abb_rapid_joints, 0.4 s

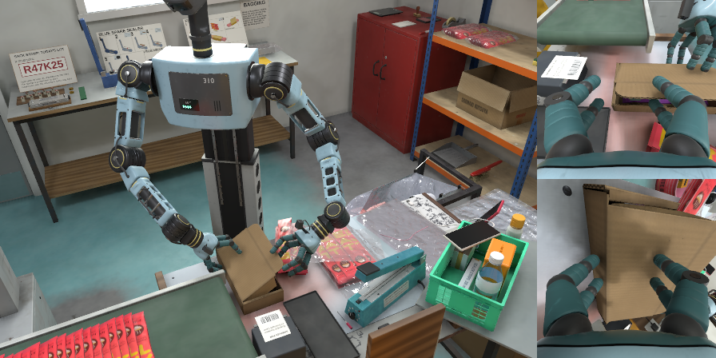R joints 31 8 -72 63 78 -54 -97, 335 106 71, -26 61 -75, -56 54 63, 69, tips 19 -43 131, 19 43 131, -19 43 131, -19 -43 131. L joints -25 30 12 89 101 -59 -8, 382 300 135, 53 -69 -49, -80 -60 -2, 67, tips 18 41 131, 19 -41 131, -19 -41 131, -19 41 131. Torso joints 803. Base. Camera 1362 506 1114, -81 -19 -56, -20 98 -5
T_ROB_R: MoveAbsJ [31.4,8.2,-71.6,63.2,77.9,-54.2,-96.8], vmax, fine, tool0;
T_ROB_R: g_MoveTo 69.3;
T_ROB_R: Set_thumb [18.6,-42.6,131.3];
T_ROB_R: Set_index [18.6,42.9,131.2];
T_ROB_R: Set_middle [-18.6,42.8,131.2];
T_ROB_R: Set_ring [-18.6,-43.2,130.7];
T_ROB_L: MoveAbsJ [-25.1,29.9,12.4,88.6,101.3,-59.1,-7.7], vmax, fine, tool0;
T_ROB_L: g_MoveTo 66.7;
T_ROB_L: Set_thumb [18.3,41.5,130.9];
T_ROB_L: Set_index [18.6,-41.4,130.9];
T_ROB_L: Set_middle [-18.6,-41.5,131.4];
T_ROB_L: Set_ring [-18.6,41.4,131.1];
Set_torso [803.0];
Set_base [0.0,0.0,0.0];

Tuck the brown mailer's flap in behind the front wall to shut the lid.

T_ROB_R: MoveAbsJ [31.4,8.1,-71.9,63.1,77.4,-53.9,-96.6], vmax, fine, tool0;
T_ROB_R: g_MoveTo 54.6;
T_ROB_R: Set_thumb [18.6,-43.2,131.3];
T_ROB_R: Set_index [18.6,35.2,132.0];
T_ROB_R: Set_middle [-18.6,43.0,131.2];
T_ROB_R: Set_ring [-18.6,-43.2,130.6];
T_ROB_L: MoveAbsJ [-28.8,31.6,16.9,90.4,104.1,-62.0,-8.1], vmax, fine, tool0;
T_ROB_L: g_MoveTo 67.2;
T_ROB_L: Set_thumb [19.1,41.6,130.6];
T_ROB_L: Set_index [18.6,-41.8,130.9];
T_ROB_L: Set_middle [-18.6,-41.4,131.5];
T_ROB_L: Set_ring [-18.6,41.7,131.1];
